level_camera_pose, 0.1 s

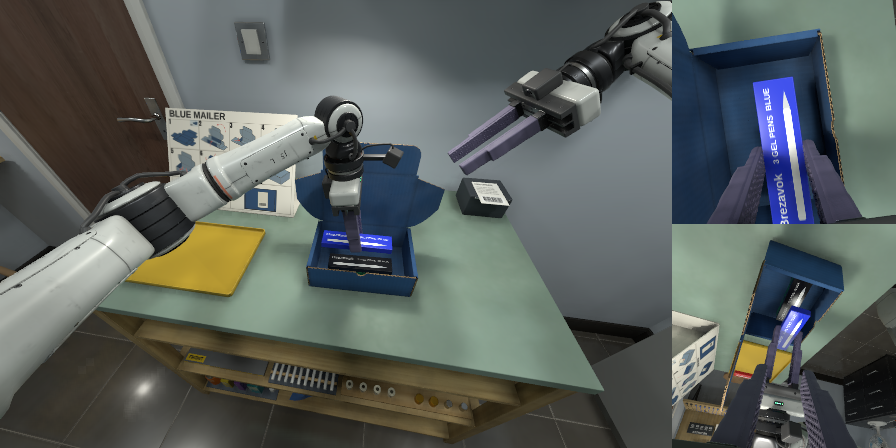R 229 208 404, -74 67 -7, 9 0 -100, 36. L 45 387 379, 16 99 -3, -13 -1 -99, 40. Base. Head 10 42. Camera 1320, 0 67 74, 100 0 0
R557552351426567493509500400036 L511597345516599497487499401040 B500500500 E500500

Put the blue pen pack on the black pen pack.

L514597345517599498488500401030
